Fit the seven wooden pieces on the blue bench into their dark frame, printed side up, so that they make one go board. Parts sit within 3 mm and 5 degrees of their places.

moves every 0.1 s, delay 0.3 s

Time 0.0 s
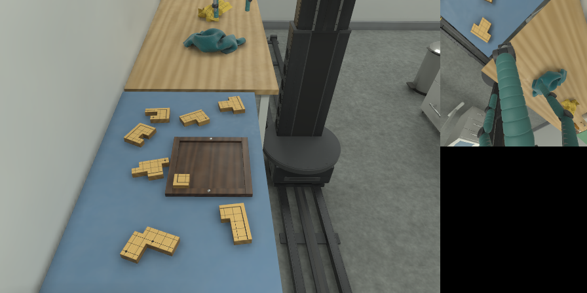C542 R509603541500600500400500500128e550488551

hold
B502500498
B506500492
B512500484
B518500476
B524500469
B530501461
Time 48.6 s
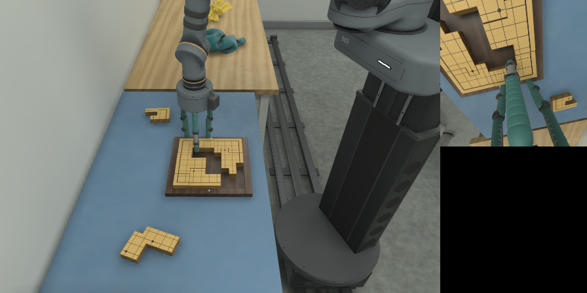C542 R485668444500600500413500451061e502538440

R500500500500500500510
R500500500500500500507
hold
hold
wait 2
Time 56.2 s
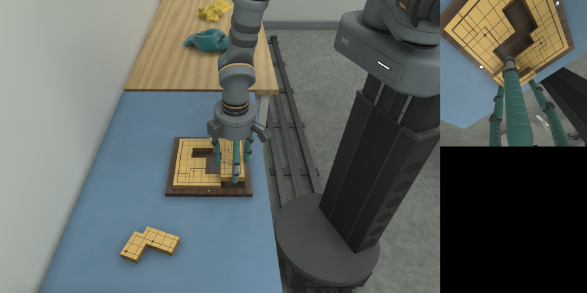C542 R512662409501600502492498600076e527531407

R500500500
hold
hold
hold
R500501498
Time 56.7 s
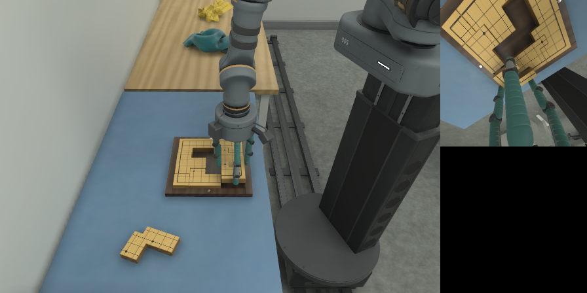C542 R512663409501600502492499600076e526532407

R500502496500501500500
R500502497
R500502498
R500503500
R500505500
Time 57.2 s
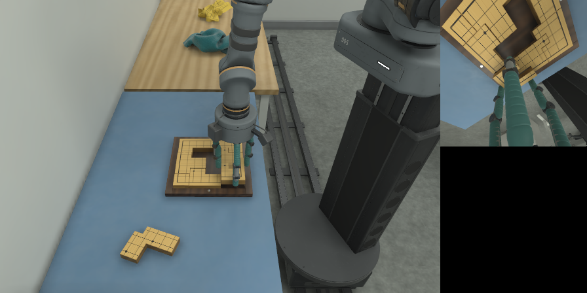C542 R512663408501600502492499600076e526532407

R500506500
R500506500
R500505500
R500505500
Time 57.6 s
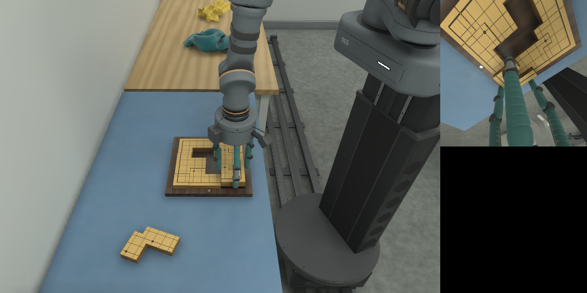C542 R512665408501600502493499600076e526534406

R500505500
R500504500
R500502500
R500501500
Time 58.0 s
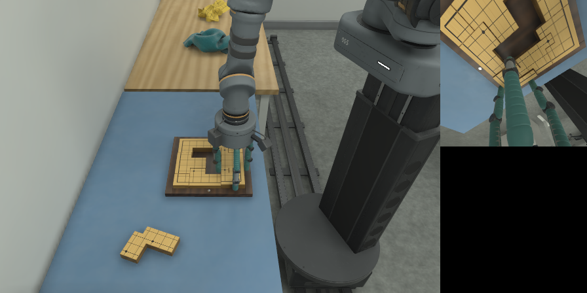C542 R512668408501600502493499600076e525536406

hold
hold
R500500500500500500510
R500500500500500500507
hold
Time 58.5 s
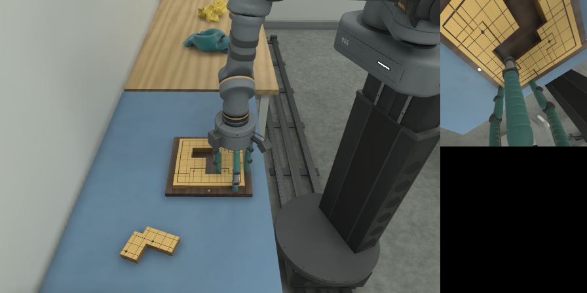C542 R512669408501600502493499600076e525537406

hold
hold
hold
R500494500
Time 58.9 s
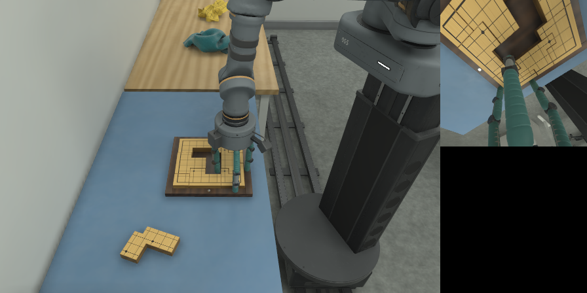C542 R512669408501600502493498600083e525537406

R500488499
R497485496500501500500
R492486491500502500500
R481491482500505500500e502497485
R473498472500508500500
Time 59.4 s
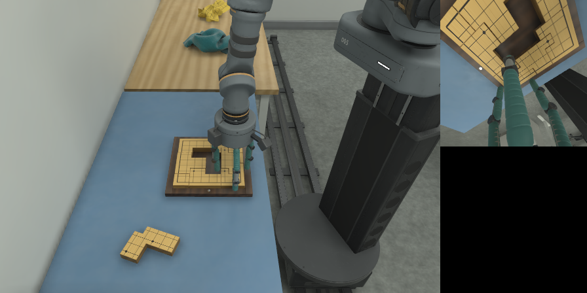C542 R512666408501600502493498600083e526535406

R466500463500509500500
R461501459500510501500
R459500458499511501500
R459500457499512501500
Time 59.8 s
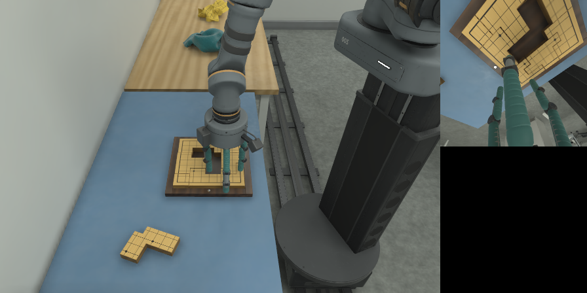C542 R505662400501600502500498600083e526534400

R459500457499511501500
R460500458499511501500
R461500460498510501500
R465501464498509501500
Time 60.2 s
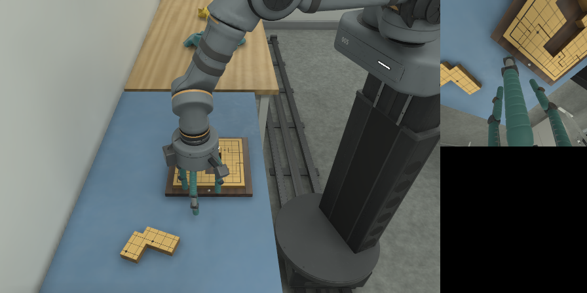C542 R487662382501600502517498599083e520541389

R475501475499507501500
R484501484499504501500
R492503493
R496506498
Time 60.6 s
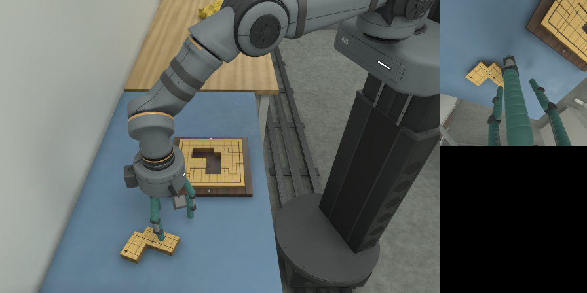C542 R473662366502600501530498595083e514553382

R498506499499500501500
R499505500
R500503500
hold
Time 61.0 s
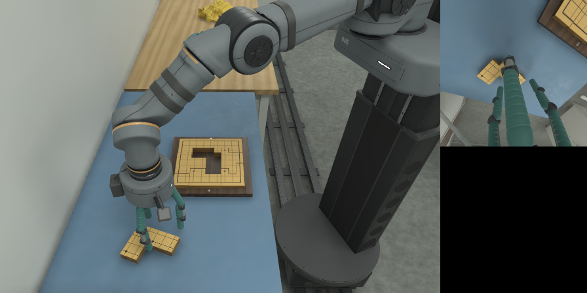C542 R467663360501600501535499594083e512560382

hold
hold
hold
R500502500
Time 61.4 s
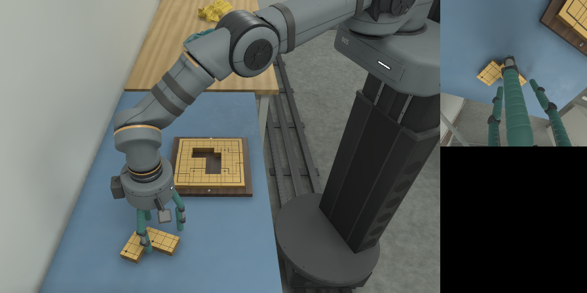C542 R467665360500600500535500594083e512561382

R500504500500501500500
R500507500
R501509500500500500494
R501508500
R499504500
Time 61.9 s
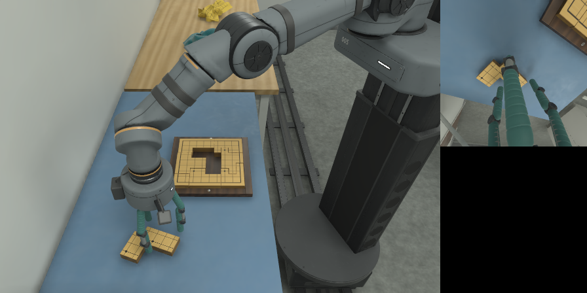C542 R467666360500600500536500593083e512562382

hold
hold
R500500499500500500476
hold
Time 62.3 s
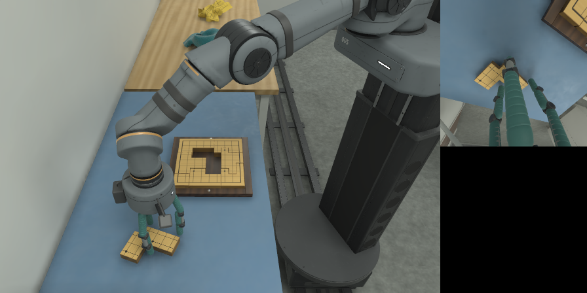C542 R467669360501600500536499593077e512565383

hold
hold
hold
hold
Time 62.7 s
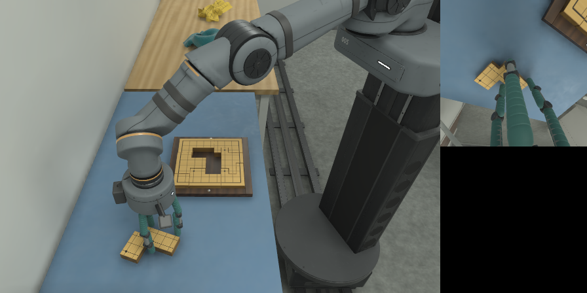C542 R467669360501600500536499593063e512565383

hold
hold
hold
hold
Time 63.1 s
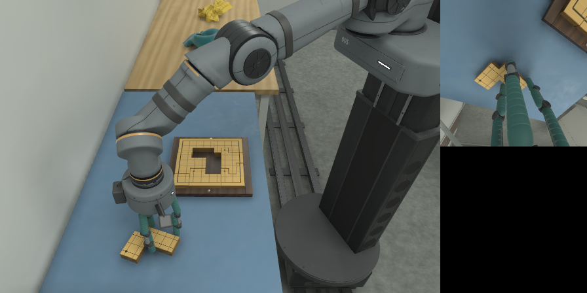C542 R467669360501600500536499593061e512565383

R500493500
R501485500
R503480503500502500500
R505480509500505500500
R511487521500512500500
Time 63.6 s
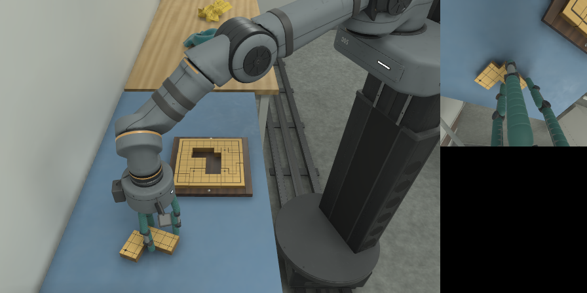C542 R467667360500600500536500593061e512564383

R518496534500520500500e513478511
R525500546501527499500
R529500553501531499500
R530500557501533499500
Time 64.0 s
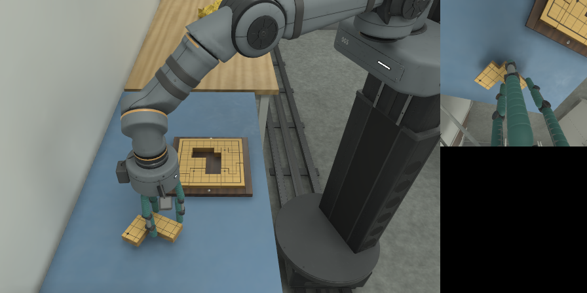C542 R470660366500600499548501588061e514552383

R530500557501533499500
R529500556501533499500
R529501556501533499500
R527500553501530499500
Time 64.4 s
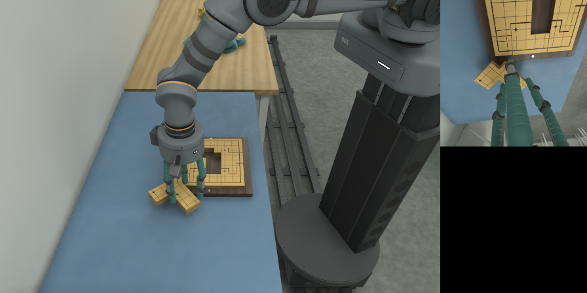C542 R483660389500600499582501557061e520543393

R524500546501527499500
R517500533501520499500e510497522
R510501520501511499500
R506503510501505500500
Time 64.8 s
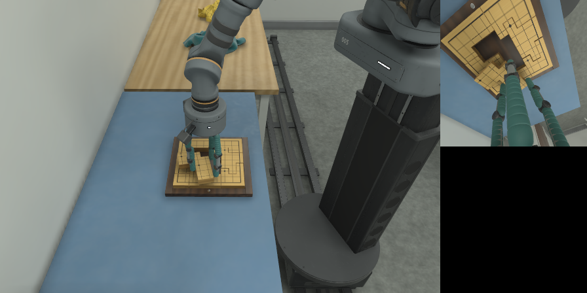C542 R495660412500600499599500514061e526537408

R503504504
R501503501
R500502501
hold
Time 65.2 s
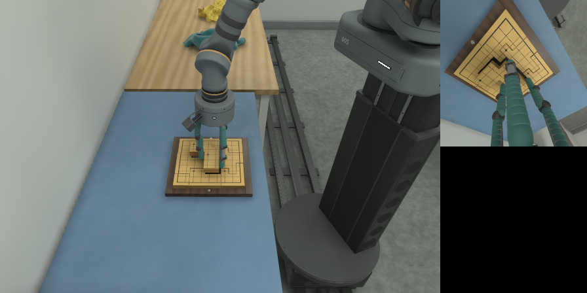C542 R499661420500600500600500498061e529537415

R500500500
hold
hold
hold
R502501501
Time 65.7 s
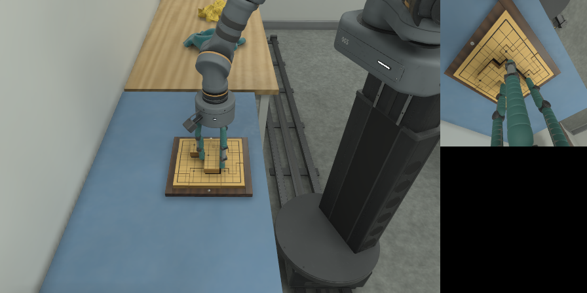C542 R499662420500600500600500498061e529537415

R503501501
R503501501
R501502501
R500504500
R500505500
